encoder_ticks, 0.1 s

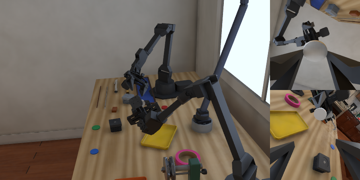R joints 30 -11 141 96 45 12, 291 -168 164, 16 91 -39, 74 15 65, 66. L joints 51 25 112 132 63 -127, 296 -30 165, -4 -100 7, 92 -6 -39, 37. Camera 456 1008 689, -12 -91 -40, -99 16 -6
2394,1918,3648,3139,2560,2182,66,2624,2337,3328,3551,2766,605,37

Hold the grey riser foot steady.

2342,1878,3694,3105,2558,2259,66,2617,2312,3305,3453,2679,668,35
